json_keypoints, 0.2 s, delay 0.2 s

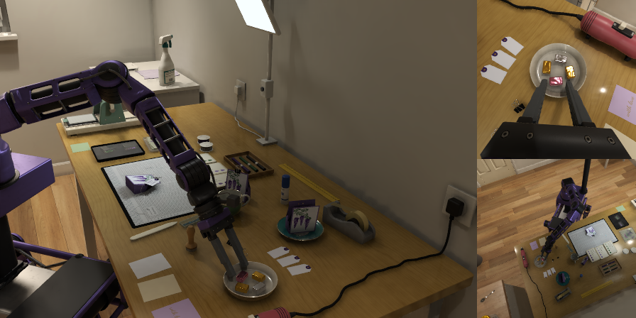R 718 17 35, 53 -20 -83, -35 -94 0, 38. Camera 976 -808 710, -27 87 -41, 95 30 1
{"arm": {"points": [654.6, 40.7, 133.8, 728.1, 44.2, 34.7, 708.0, -9.9, 34.7]}}

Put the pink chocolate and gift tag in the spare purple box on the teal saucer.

{"arm": {"points": [661.2, 37.7, 120.0, 734.5, 41.7, 20.8, 714.4, -12.5, 20.6]}}
